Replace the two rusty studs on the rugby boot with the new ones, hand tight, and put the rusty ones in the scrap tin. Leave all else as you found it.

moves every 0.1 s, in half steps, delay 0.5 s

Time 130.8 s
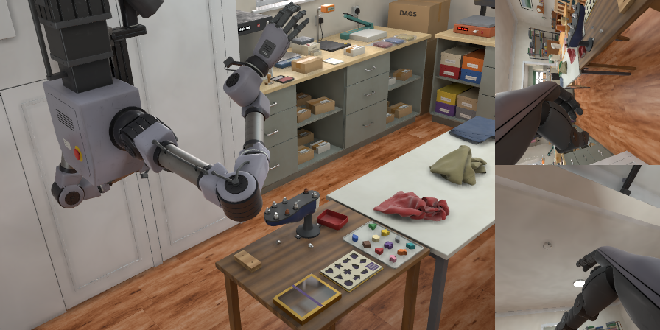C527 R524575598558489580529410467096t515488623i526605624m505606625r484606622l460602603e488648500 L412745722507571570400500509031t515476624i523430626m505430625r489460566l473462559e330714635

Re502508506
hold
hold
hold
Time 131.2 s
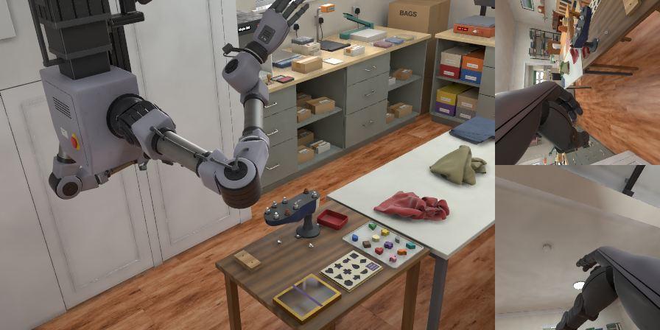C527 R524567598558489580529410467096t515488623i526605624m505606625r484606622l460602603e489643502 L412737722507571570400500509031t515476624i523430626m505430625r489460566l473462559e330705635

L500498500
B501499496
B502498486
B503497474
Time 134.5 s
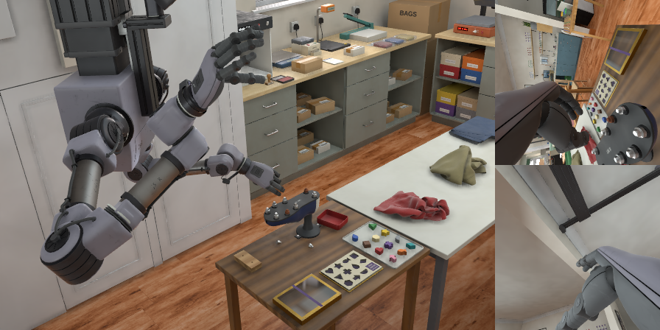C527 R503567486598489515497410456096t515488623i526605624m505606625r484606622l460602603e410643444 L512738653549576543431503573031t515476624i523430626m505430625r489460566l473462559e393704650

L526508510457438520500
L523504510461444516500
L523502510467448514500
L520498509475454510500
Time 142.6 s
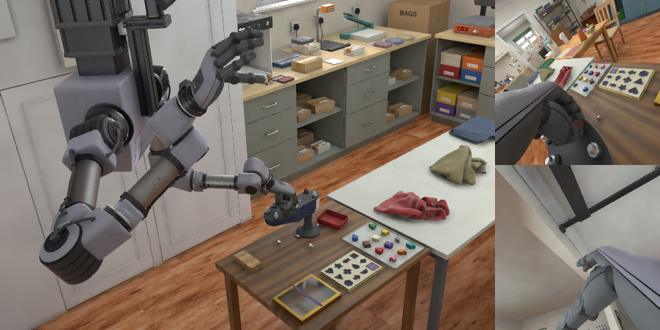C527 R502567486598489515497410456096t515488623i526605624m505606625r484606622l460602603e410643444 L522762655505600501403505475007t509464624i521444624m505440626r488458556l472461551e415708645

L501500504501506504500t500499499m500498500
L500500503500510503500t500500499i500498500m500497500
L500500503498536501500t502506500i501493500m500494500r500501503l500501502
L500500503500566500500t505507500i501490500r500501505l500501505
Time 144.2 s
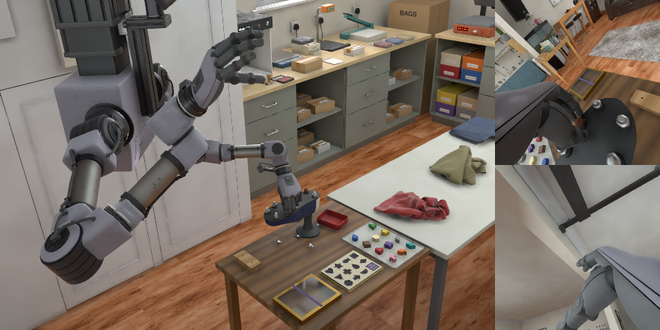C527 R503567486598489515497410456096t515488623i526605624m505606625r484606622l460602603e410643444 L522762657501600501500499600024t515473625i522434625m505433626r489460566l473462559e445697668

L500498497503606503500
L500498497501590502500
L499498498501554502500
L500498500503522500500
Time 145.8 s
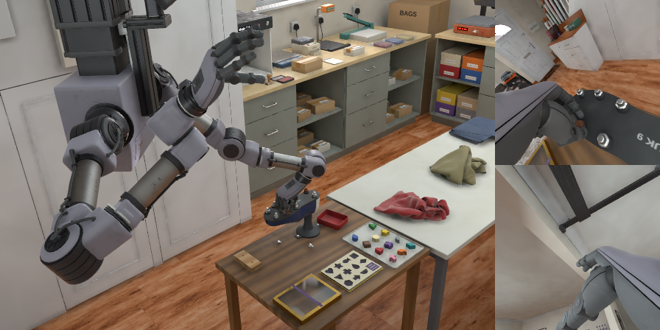C527 R503567486598489515497410456096t515488623i526605624m505606625r484606622l460602603e410643444 L522762657500600500598500520013t515467625i522439626m505440627r489460566l473462559e477683642

L502500499500494500500i499509497
L499500498500466500500r500500497
L499500498500432500500r500500497l500500498
L499502498500402500500m500512495l500500498
L500502497500388500500t503478492i499509496m500513494r500500497l500500498
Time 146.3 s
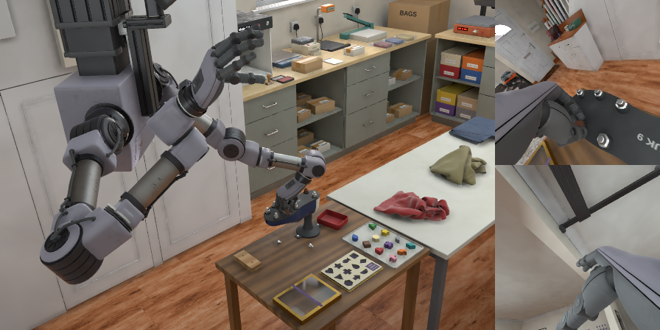C527 R503567486598489515497410456096t515488623i526605624m505606625r484606622l460602603e410643444 L522762657500600500598500520009t515466625i521443625m505440626r489460565l473462558e477683642

L500502497499380498500t503476491i499511496m500514494l500499498
L502502499499378498500t503474489i499512495m500515493r500499497l500499498
L502500499499380498500t503473488i499513495m500516492l500499498
L503502500500380497500t504473489i499512495r500499498l500499498
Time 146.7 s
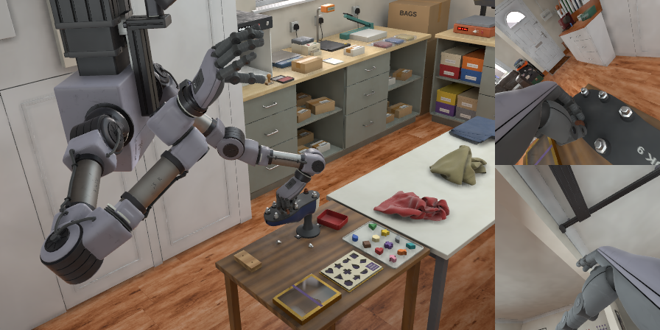C527 R503567486598489515497410456096t515488623i526605624m505606625r484606622l460602603e410643444 L522762657500600501586500551009t514466625i521443625m505440626r489460561l473462555e473686649

L502502499500376497500r500499498
L503500500500376497500t503476490i499511495m500515493l500499499
L504502502502380496500t503473489i499512495m500516492r500499499
L504502502502378496500r500499499
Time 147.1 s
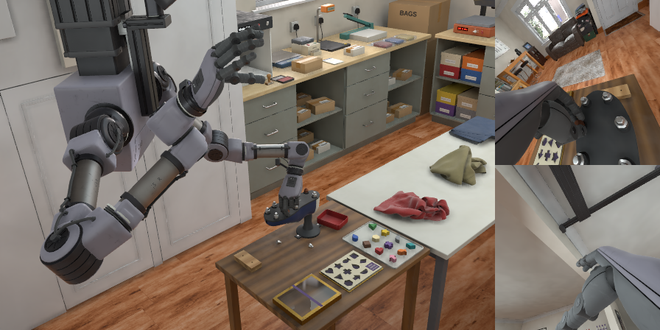C527 R502567486598489515497410456096t515488623i526605624m505606625r484606622l460602603e410643444 L522762656498600501509499600008t515465625i521443625m505440626r488459558l473461553e452696665

L504500502503378497500m500516493
L505500503503378497500
L504502505504380499500
L504502505504378499500
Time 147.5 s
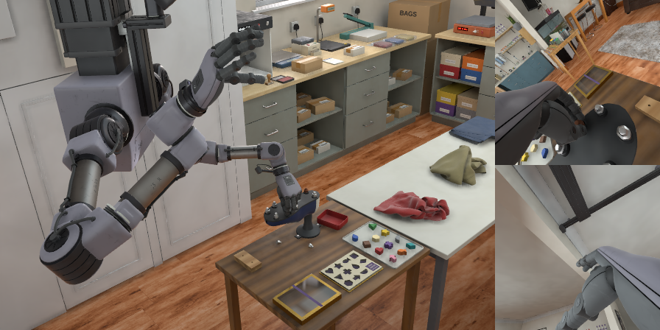C527 R502567486598489515497410456096t515488623i526605624m505606625r484606622l460602603e410643444 L522762655498600500430499572008t515465625i521443625m505440626r488458556l472460551e428702669

L502502506504380502500
L501502504504380502500
L499502506504380502500
L499502506504380502500
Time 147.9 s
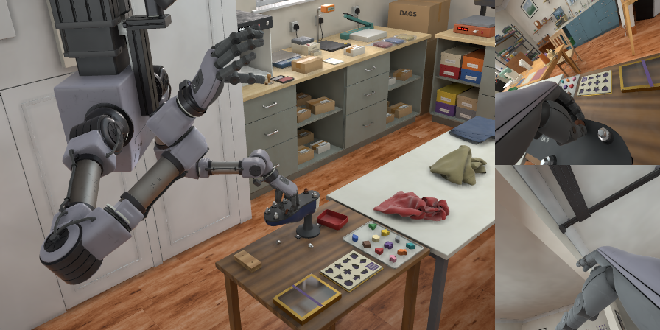C527 R502567486598489515497410456096t515488623i526605624m505606625r484606622l460602603e410643444 L522762655499600499400499492008t515465625i521443625m505441626r488457555l472460551e418707651

L499502506504378502500
L497502505503378503500
L497502505501380502500
L495502504501380502500
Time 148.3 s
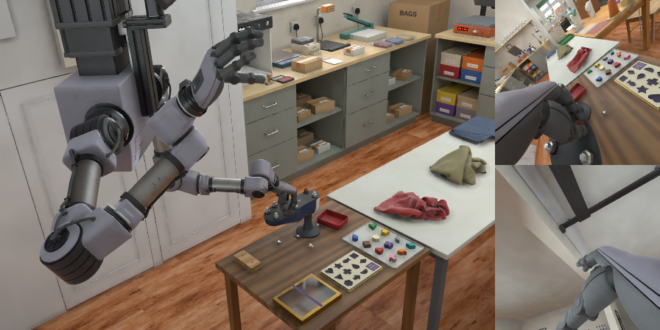C527 R503567486598489515497410456096t515488623i526605624m505606625r484606622l460602603e410643444 L523762655500600499432499427008t515465625i521443625m505441626r488457555l472460551e426708634

L495502504500382503500
L496502501500382503500
L496500501500392503500
L496500501500410500500
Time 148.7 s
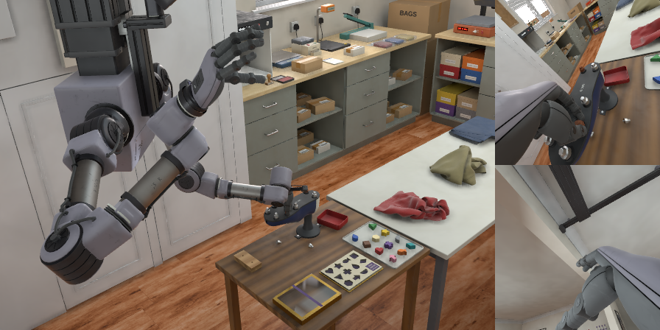C527 R503567486598489515497410456096t515488623i526605624m505606625r484606622l460602603e410643444 L523762656501600500513499401008t515466625i521443625m505441626r488457555l472460551e448702629

L497500500500444500500
Lt503475490i499509497m500514493
Lt503473489i499510496m500515492
Lt503472488
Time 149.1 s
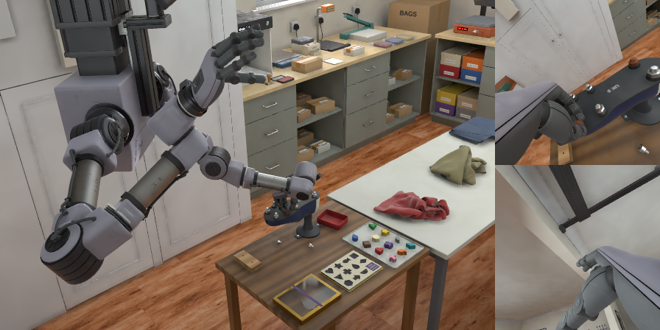C527 R503567486598489515497410456096t515488623i526605624m505606625r484606622l460602603e410643444 L523762656500600501582500443008t515465625i521443625m505441626r488457555l472460551e469690633

Lt502479492i499508497m500512494
Lt501493498i500503499m500504498
L499502498500504500500t500501500i500499500m500499500
L499502498500506500500
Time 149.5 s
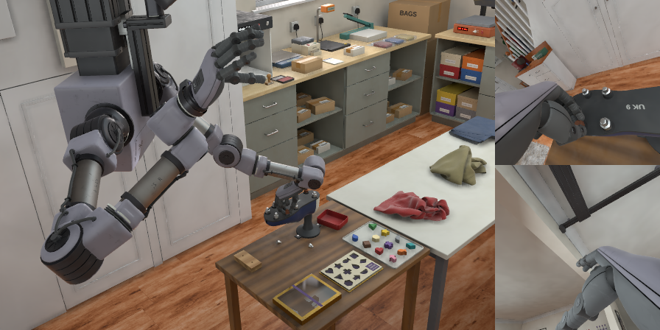C527 R503567486598489515497410456096t515488623i526605624m505606625r484606622l460602603e410643444 L523762657500600501596500474009t514466625i521443625m505441627r488457555l472460551e474686635

L499502498500506500500i500499500m500499500
L499500498499506498500t500500499i500499500m500499500
L500500497500512500500t500502500i500497500m500497500
L500502497500540500500t500505500i501493500m500494500r500501503l500501502
L503500497500572500500t500506499i501492500m500494499r500501505l500502505
L499502498500596500500t500504499i500495500m500497499r500501506l501502506
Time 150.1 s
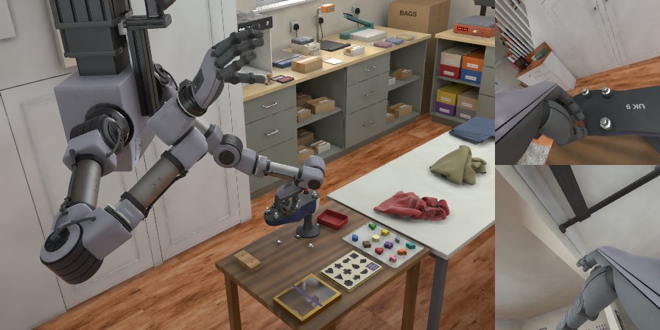C527 R503567486598489515497410456096t515488623i526605624m505606625r484606622l460602603e410643444 L523762657499600501596501472012t515468625i521442625m505439627r488457555l472460551e473687635

L500500500500612500500t500501499r500501506l500501505
L500500500500620500500t500499500r500501505l500500504
L500500500502624499500r500501504
L499500498502624499500
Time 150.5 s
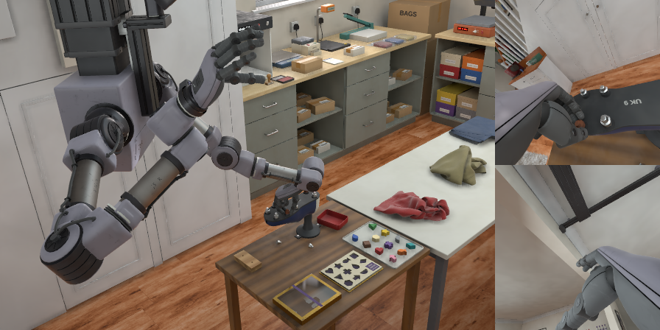C527 R503567486598489515497410456096t515488623i526605624m505606625r484606622l460602603e410643444 L523762656500600500584500446023t515473625i522435625m505434626r488458558l473461553e468691632

L499500498499624498500
L500500500499624498500
L501498502500624497500
L500498500500624497500
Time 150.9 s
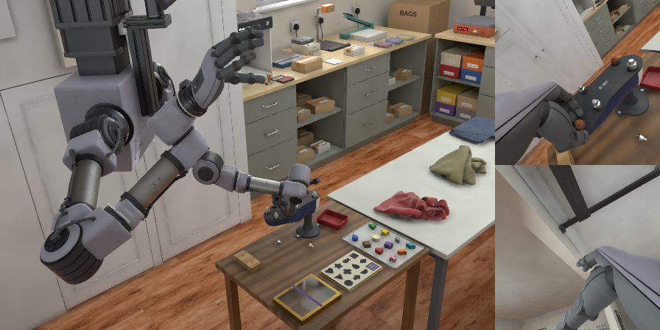C527 R503567486598489515497410456096t515488623i526605624m505606625r484606622l460602603e410643444 L523762656499600500518500402025t515473624i522434625m505433626r489460565l473462559e447702629

L500498500499622498500
L498498501499622498500
L501496502497622497500
L501496502497624497500
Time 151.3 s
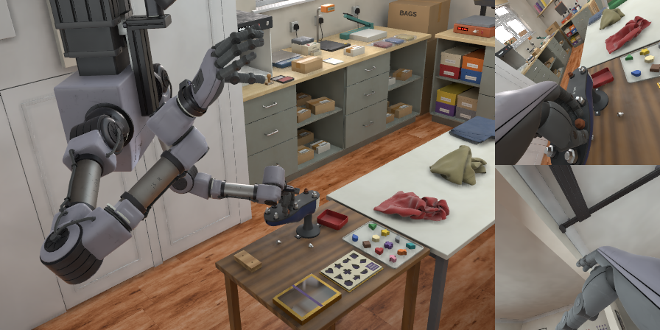C527 R503567486598489515497410456096t515488623i526605624m505606625r484606622l460602603e410643444 L523762656498600500445499417025t515473624i522434625m505433626r489460566l473462559e426708634

L501496502497622500500
L500496500497624500500
L501496502496622501500
L501496502496622501500
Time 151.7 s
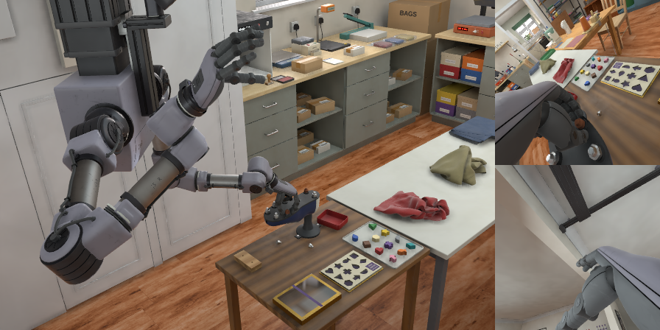C527 R503567486598489515497410456096t515488623i526605624m505606625r484606622l460602603e410643444 L522763656498600501401498489025t515473624i522434625m505433626r489460566l473462559e418707652

L503496500496622501500
L503496500497620500500
L503496500498622501500
L503496500500612503500
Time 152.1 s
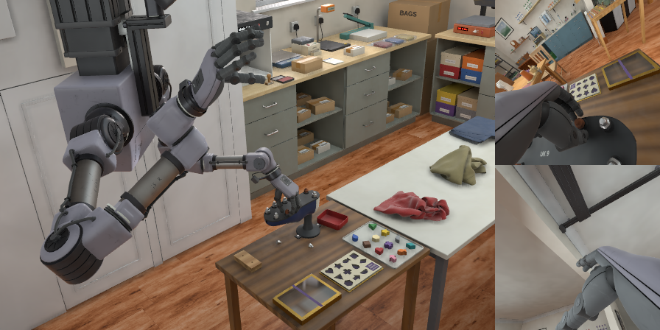C527 R503567486598489515497410456096t515488623i526605624m505606625r484606622l460602603e410643444 L522763656499600502427498569025t515473624i522434625m505433626r489460566l473462559e429701669

L502496499498594504500
L500496500500556503500
L500496500500524503500
hold
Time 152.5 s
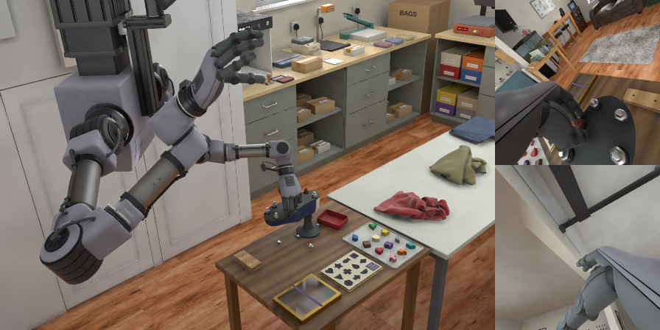C527 R503567486598489515497410456096t515488623i526605624m505606625r484606622l460602603e410643444 L522763656501600501505499600025t515473624i522434625m505433626r489460566l473462559e453696664

hold
hold
L500500500
Lt500497500i500503500m500504500
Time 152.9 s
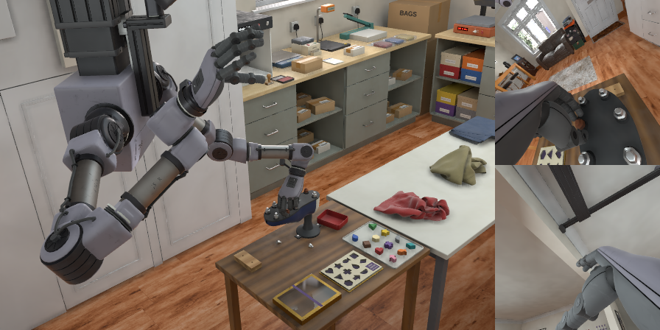C527 R503567486598489515497410456096t515488623i526605624m505606625r484606622l460602603e410643444 L522762656500600500557500582025t515473624i522434625m505433626r489460566l473462559e466690656

Lt500495500i500504500m500506500
Li500504500m500506500
Lt500496500i500504500m500506499
Lt500496500i500504500m500506499
Lt500501500i500505500m500501500
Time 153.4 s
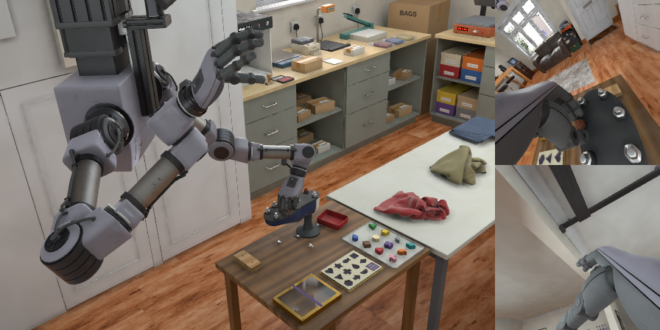C527 R503567486598489515497410456096t515488623i526605624m505606625r484606622l460602603e410643444 L522762656499600500557500582024t515473624i522434625m505433626r489460566l473462559e466690656

Li500505500
Lt501494498i500502499m500503498
Lt502484496i500506498m500508497r500500498l500500498
Lt502479493i499509496m500510495r500500497
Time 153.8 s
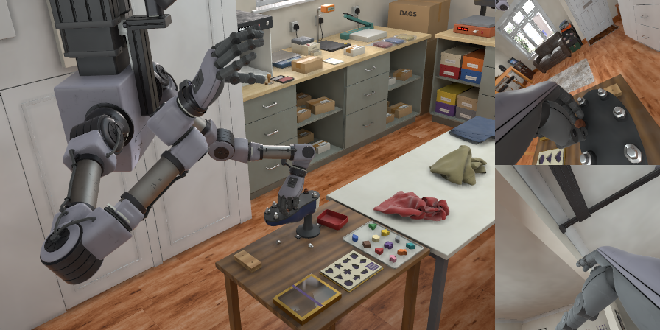C527 R503567486598489515497410456096t515488623i526605624m505606625r484606622l460602603e410643444 L522762656499600500557500582013t515468625i522439625m505441626r489460566l473462559e466690656

L500500500502482499500t502482494m500509496l500500497
L500500500502452499500m500510496r500500497
L500500500500422497500t502482494r500500497l500500498
L500500500499400498500t502479492i499510496m500512494l500500498
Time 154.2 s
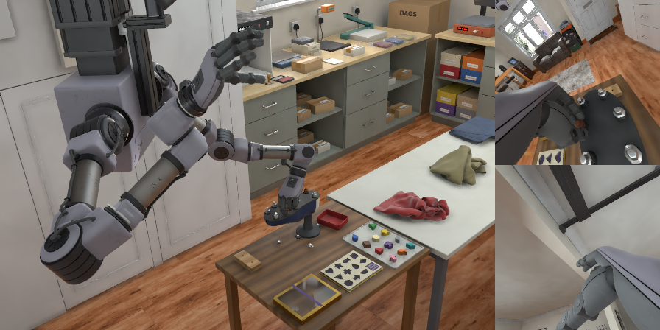C527 R503567486598489515497410456096t515488623i526605624m505606625r484606622l460602603e410643444 L522762656499600500557500582011t515467624i521441625m505441625r489460565l473462559e466690656

L500500500499388498500t502477491i499512495m500512494r500500497l500500498
L500500500499388498500t503476490m500513493l500499498
L502500499499386498500r500499497l500499498
L503500500502388499500i499511496l500499498
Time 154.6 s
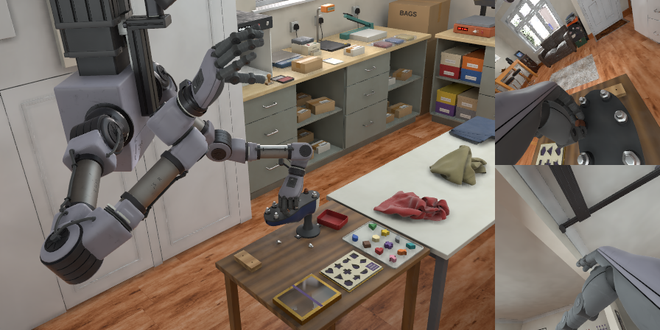C527 R503567486598489515497410456096t515488623i526605624m505606625r484606622l460602603e410643444 L522762656500600501538499593010t515466624i521441625m505441625r489460562l473462556e458694662

L502500499502388499500
L503500500500388497500t504476491r500499499l500499498
L503500500500388497500
L503500500502386499500
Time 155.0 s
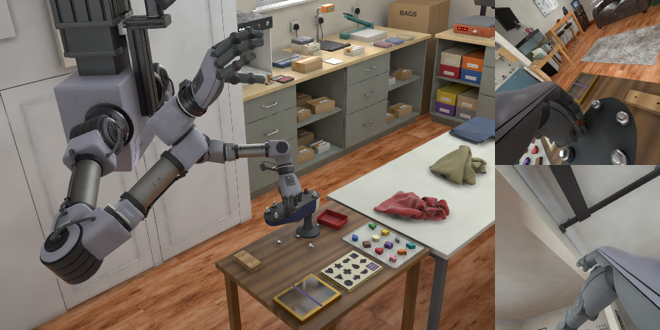C527 R502567486598489515497410456096t515488623i526605624m505606625r484606622l460602603e410643444 L522762656499600500452499588009t514466624i521442625m505441625r488459558l473461553e435700670

L503500500503386500500
L501500502501388502500
L503500503501388502500
L503502503503388500500
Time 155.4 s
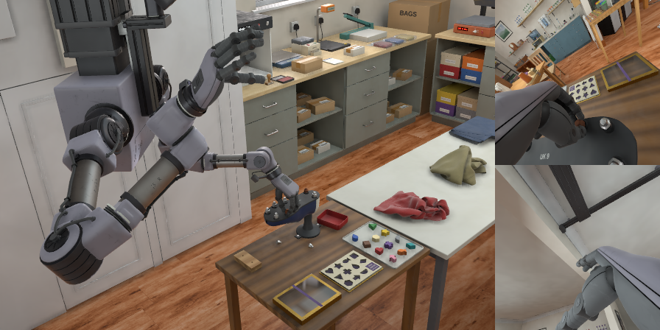C527 R502567486598489515497410456096t515488623i526605624m505606625r484606622l460602603e410643444 L522762656500600500407500536009t514466624i521442625m505441625r488458557l472460551e419706659

L501500502503386500500
L501500502501384502500
L503500503501388502500
L501500502501388502500
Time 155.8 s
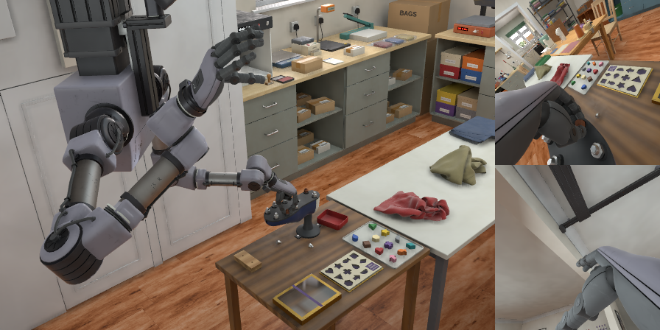C527 R502567486598489515497410456096t515488623i526605624m505606625r484606622l460602603e410643444 L523762656500600499415499448009t514466624i521442625m505442625r488458556l472460551e420708640

L500500503501386502500
L500500503500386503500t505475490m500512495r500499499
L500500503500386503500
L500500503500388503500
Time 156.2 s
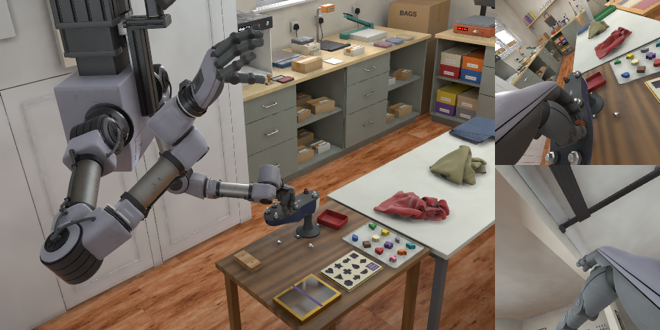C527 R503567486598489515497410456096t515488623i526605624m505606625r484606622l460602603e410643444 L523762656501600499470499405009t514466624i521442625m505442625r488458556l472460551e436706630

L500500503498392501500
L498500501497404503500
L498500501497430503500
L498500501497466503500
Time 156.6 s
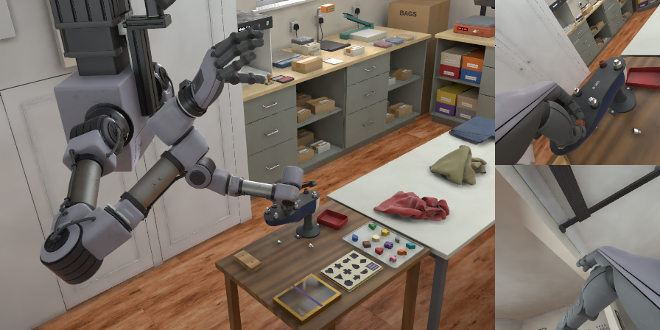C527 R503567486598489515497410456096t515488623i526605624m505606625r484606622l460602603e410643444 L523762656501600500548500412009t514466624i521442625m505442625r488457556l472460551e457698629

L498500501498490501500
hold
hold
L500500500498502501500t503487496i500506498m500506497
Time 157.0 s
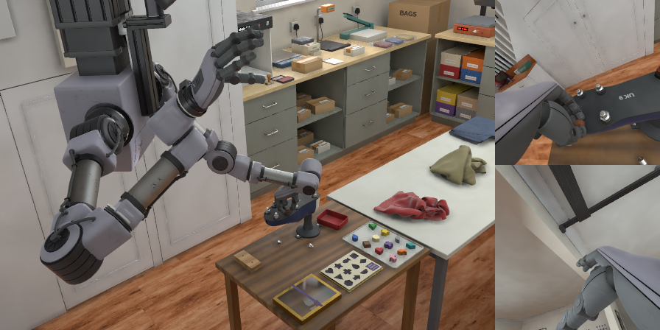C527 R503567486598489515497410456096t515488623i526605624m505606625r484606622l460602603e410643444 L523762656500600501595500469009t514466624i521442625m505442625r488457555l472460551e472688635

L500500500500504500500t500499500i500501500m500501500
L500502500500504500500t500501500i500499500m500499500
L500502500500506500500
Lt500500499i500499500m500499500
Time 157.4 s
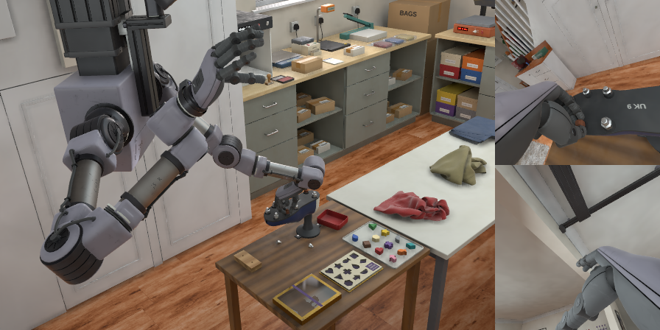C527 R503567486598489515497410456096t515488623i526605624m505606625r484606622l460602603e410643444 L523762656500600501596500473009t514466624i521442625m505442625r488457555l472460551e473687635

L500500500500510500500t500501500i500499500m500499500
L500500500500538500500t500504500i500495500m500495500r500500501
L502500499500572500500t501506500i501494500m500493499r500502505l500501504
L499502496500598500500t501504500m500493499r500501505
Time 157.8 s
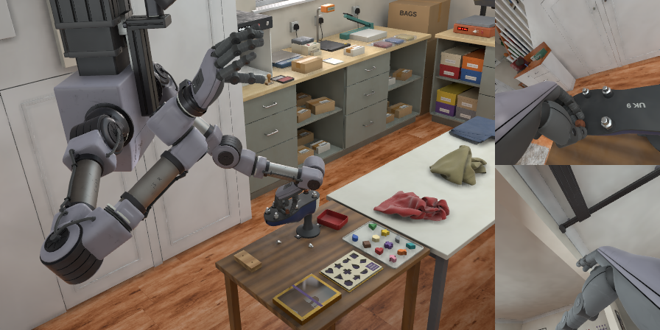C527 R503567486598489515497410456096t515488623i526605624m505606625r484606622l460602603e410643444 L523762656500600501595500470013t514468624i522440625m505440626r488457555l472460551e473687635

L499502498500614500500t500501500m500497500r500501505l500501505
L499502498500620500500t500499500r500501505l500501504
L499500498500624500500m500501500r500501505l500501504
L499500498502620499500m500501500r500501504l500501503
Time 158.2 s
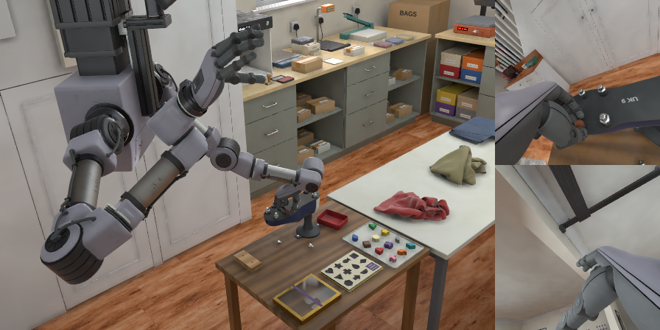C527 R503567486598489515497410456096t515488623i526605624m505606625r484606622l460602603e410643444 L523762656500600500579500439023t515473624i522435625m505434625r488458558l472461553e468691632

L500500500502622499500
L500500500500620497500
L500500500499620498500
L497500500499624498500
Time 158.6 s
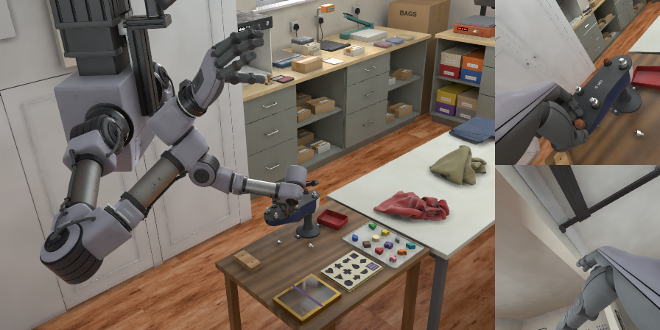C527 R503567486598489515497410456096t515488623i526605624m505606625r484606622l460602603e410643444 L523762656499600499506499400024t515473624i522434625m505433625r489459565l473462558e447702628

L498500501499624498500
L498498501499622498500
L500498500499622498500
L500498500497624500500
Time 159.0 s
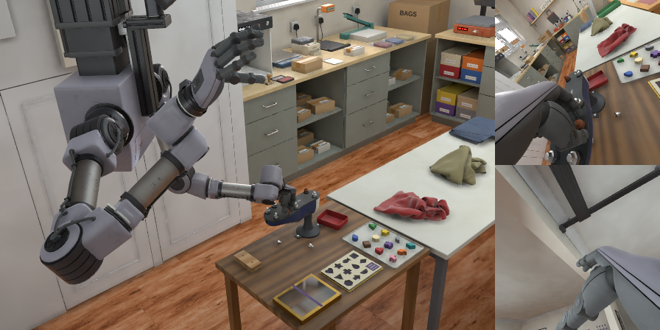C527 R503567486598489515497410456096t515488623i526605624m505606625r484606622l460602603e410643444 L523762655499600500436499423024t515473624i522434625m505433625r489460566l473462559e426708634

L501498502497620500500
L501496502497622500500
L500498500496622501500
L501496502496624501500
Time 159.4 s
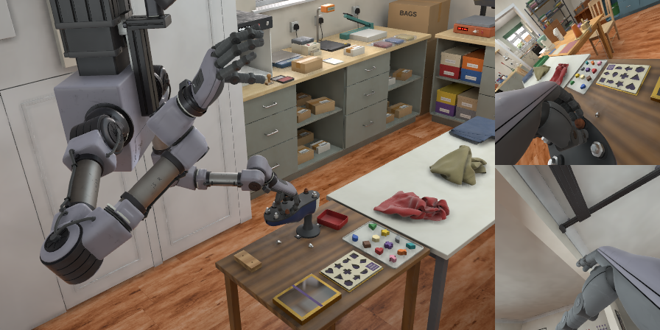C527 R503567486598489515497410456096t515488623i526605624m505606625r484606622l460602603e410643444 L522762656499600502400499500024t515472624i522434625m505433625r489460566l473462559e418707652

L501496502496620501500
L503496500497622503500
L502498499498620504500
L502496499498610504500
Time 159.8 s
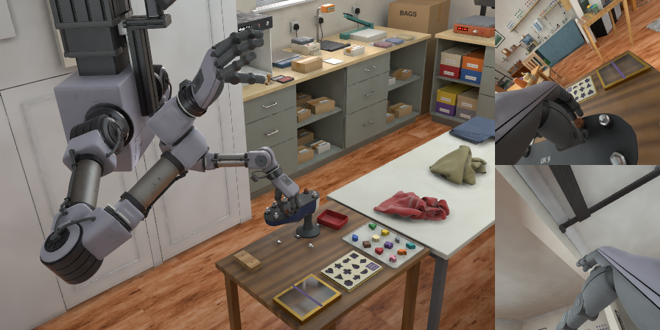C527 R502567486598489515497410456096t515488623i526605624m505606625r484606622l460602603e410643444 L522763656500600502436498576024t515472624i522434625m505433625r489460566l473462559e429702669

L500496497498594504500
L499496498500558503500
hold
hold
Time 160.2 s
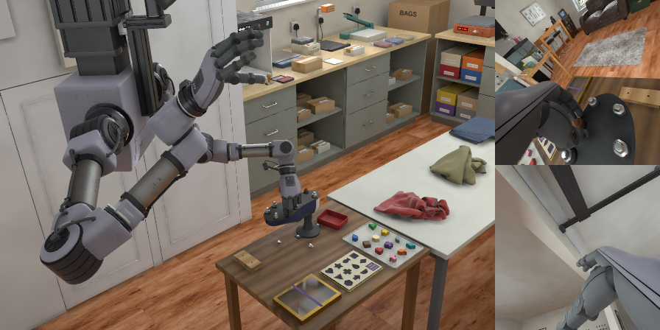C527 R503567486598489515497410456096t515488623i526605624m505606625r484606622l460602603e410643444 L522763656501600501515499599024t515472624i522434625m505433625r489460566l473462559e453696664

hold
Lt500499500i500501500m500501500
Lt500496500i500505500m500505500
Lt500496500
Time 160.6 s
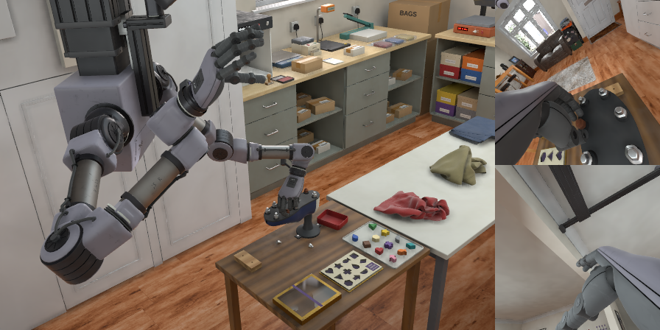C527 R503567486598489515497410456096t515488623i526605624m505606625r484606622l460602603e410643444 L522762656500600500557500582024t515472624i522434625m505433625r489460566l473462559e465691656

Lt500496500i500505500m500505500
Lt500496500i500505500m500505500
Lt500501500i500505500m500505500
Li499505500m500505500
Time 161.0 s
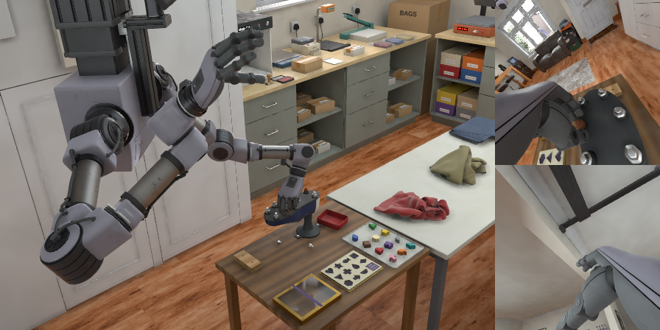C527 R503567486598489515497410456096t515488623i526605624m505606625r484606622l460602603e410643444 L522762656500600500557500583021t515471624i522435625m505435625r489460566l473462559e466690656

Lt501494499i500503499m500502499
Lt502483495i500506497m500505497r500500497l500500498
Lt503474490i499510495m500509494
L501500502500496500500t503474490i499512495m500510494r500500497l500500497
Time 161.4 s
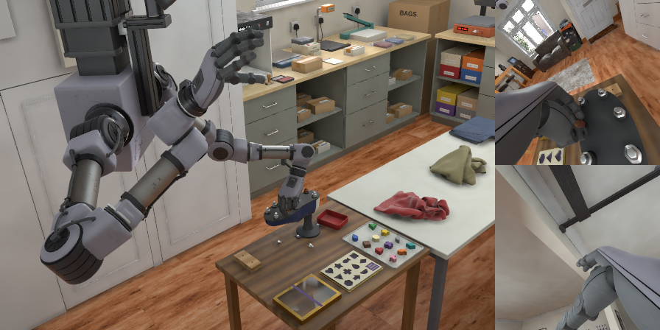C527 R503567486598489515497410456096t515488623i526605624m505606625r484606622l460602603e410643444 L522762656500600500556500583013t515469624i521441626m505441626r489460566l473462559e466690656

L500500500500468500500m500512494r500500497
L502500499500436500500l500500498
L500500500500410500500r500500497l500500498
L502500499499396498500i499513495m500511495r500499497l500500498
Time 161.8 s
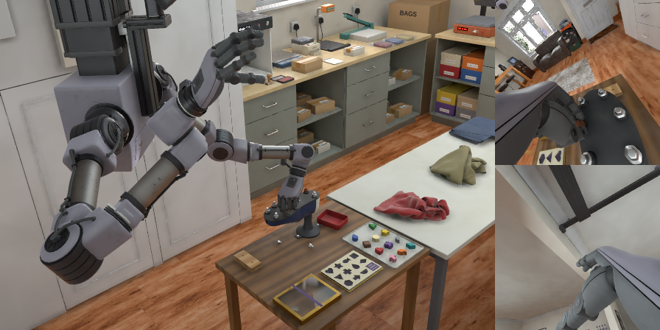C527 R503567486598489515497410456096t515488623i526605624m505606625r484606622l460602603e410643444 L522762656500600500556500583010t515467624i521442625m505441625r489460564l473462558e466690656

L500500497500390497500
L502500499500386497500r500499497l500499498
L502500499499384498500
L502500499499386498500
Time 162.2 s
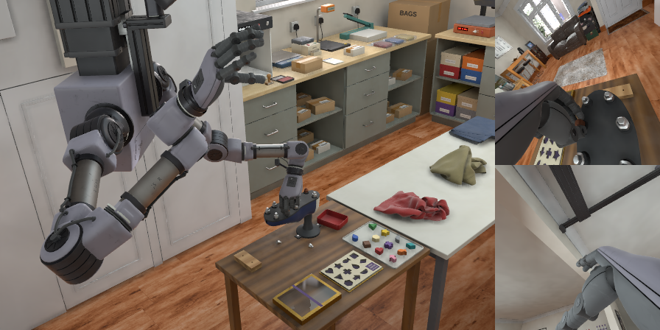C527 R503567486598489515497410456096t515488623i526605624m505606625r484606622l460602603e410643444 L522762656499600501511499599009t515466624i521441625m505442625r489460560l473462555e455695663

L502500499500386497500r500499499l500499498
L502500499500386497500
L502500499502386499500
L504500499503386500500
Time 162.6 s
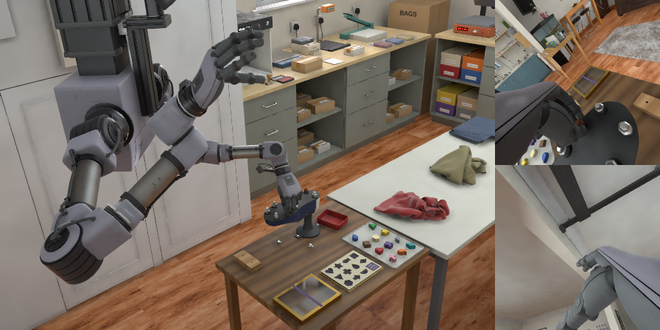C527 R503567486598489515497410456096t515488623i526605624m505606625r484606622l460602603e410643444 L522762656499600500436499577009t515466624i521442625m505442625r488459557l473462553e433700670

L504500499503386500500
L503500500503386500500
L503500500504388499500
L503500500503388500500
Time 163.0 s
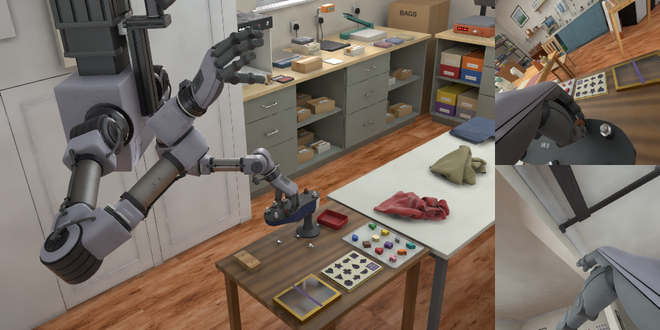C527 R502567486598489515497410456096t515488623i526605624m505606625r484606622l460602603e410643444 L522762656499600499400499506009t515466624i521442625m505442625r488458556l472461551e419706657

L503500500503388500500
L503500500503384503500
L503500500503384503500
L501500502501384502500
